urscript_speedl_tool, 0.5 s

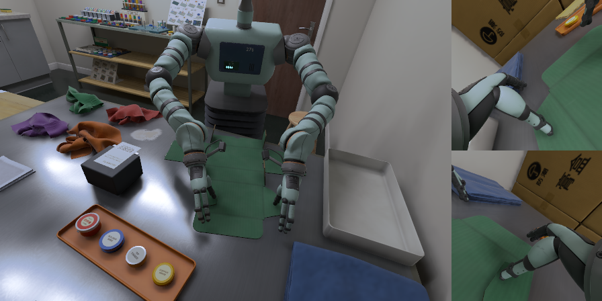R -15 481 393, 30 92 -24, -7 -23 -97, 81, tips 23 -7 104, 18 89 104, 3 89 106. L 181 489 380, -10 98 -18, 8 19 98, 81, tips 18 12 103, 18 -89 104, 4 -90 106. Base. Camera 509, 4 59 80, 100 -7 0

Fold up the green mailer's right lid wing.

speedl(in_tool([-0.005, -0.004, 0.011, 0.01, 0.00, 0.00]), a=5) # right
rq_move(0) # right
set_thumb([-0.015, -0.009, -0.005]) # right
set_index([0.000, 0.000, 0.000]) # right
set_middle([0.000, 0.000, 0.000]) # right
speedl(in_tool([0.001, 0.001, -0.001, 0.00, 0.00, 0.00]), a=5) # left
rq_move(25) # left
set_thumb([-0.011, -0.001, -0.001]) # left
set_index([0.000, 0.000, 0.000]) # left
set_middle([0.000, 0.000, 0.000]) # left
set_base([0.000, 0.000, 0.000])
